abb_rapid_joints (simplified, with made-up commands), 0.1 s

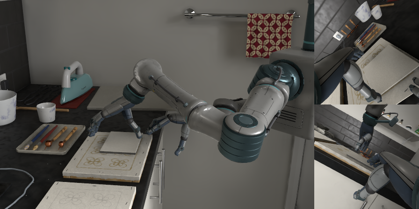R joints 48 -9 92 100 -30 69 -125, 333 364 930, 27 55 -79, 62 53 58, 93, tips 15 -10 122, 21 103 119, 4 105 123, -13 105 119, -28 102 98. L joints 114 116 78 125 33 94 -165, 396 504 975, -4 2 -100, -83 -56 2, 93, tips 15 23 115, 21 -117 110, 4 -119 114, -13 -119 110, -29 -114 89. Torso joints 787. Camera -422 1135 1422, 68 -66 -32, -70 -71 1
T_ROB_R: MoveAbsJ [48.5,-8.8,92.0,100.1,-29.5,69.0,-124.9], v10, fine, tool0;
T_ROB_R: g_MoveTo 93.1;
T_ROB_R: Set_thumb [14.9,-9.8,122.0];
T_ROB_R: Set_index [21.3,103.4,119.0];
T_ROB_R: Set_middle [4.0,105.1,122.9];
T_ROB_R: Set_ring [-12.5,105.4,119.4];
T_ROB_R: Set_little [-28.3,101.5,98.4];
T_ROB_L: MoveAbsJ [113.9,116.2,77.5,125.3,32.7,93.7,-165.4], v10, fine, tool0;
T_ROB_L: g_MoveTo 93.1;
T_ROB_L: Set_thumb [15.4,22.9,115.5];
T_ROB_L: Set_index [21.3,-117.5,110.4];
T_ROB_L: Set_middle [3.9,-118.7,114.1];
T_ROB_L: Set_ring [-12.6,-119.1,110.5];
T_ROB_L: Set_little [-28.5,-114.0,88.7];
Set_torso [787.2];

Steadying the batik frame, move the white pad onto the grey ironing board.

T_ROB_R: MoveAbsJ [47.0,-6.8,91.8,100.1,-30.0,66.6,-124.1], v150, fine, tool0;
T_ROB_R: Set_thumb [14.8,-9.7,122.0];
T_ROB_R: Set_index [21.3,103.4,119.1];
T_ROB_R: Set_ring [-12.6,105.3,119.5];
T_ROB_L: MoveAbsJ [113.4,113.1,75.5,127.6,30.4,94.5,-159.8], v200, fine, tool0;
T_ROB_L: Set_thumb [15.3,23.9,115.0];
T_ROB_L: Set_index [21.2,-117.7,110.3];
T_ROB_L: Set_middle [3.9,-118.8,114.1];
T_ROB_L: Set_ring [-12.7,-119.8,111.0];
T_ROB_L: Set_little [-28.6,-113.9,88.7];
